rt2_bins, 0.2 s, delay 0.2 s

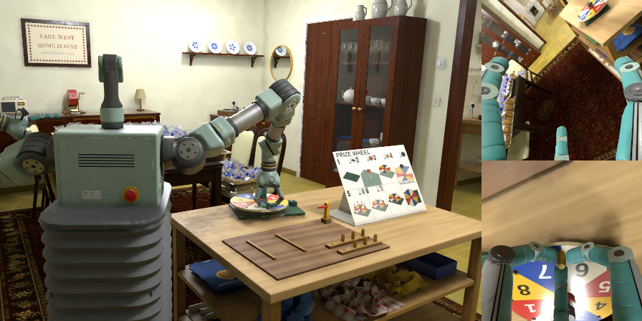R 350 -517 56, 0 0 -100, 40 92 0, 14, tips 0 -15 131, 12 8 131, -14 7 132. L 436 310 317, 39 -85 -35, -92 -33 -21, 142, tips 0 82 147, 71 -41 147, -71 -41 147. Base. Camera -1226 -270 572, 97 -9 -20, -8 -100 2

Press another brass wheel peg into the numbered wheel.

0 109 112 145 128 128 128 216 128 128 128 128 128 128 127 128 129 128 128 128 128 128 128 0 128 128 128 128 128 128 128 128 128 128 128 128
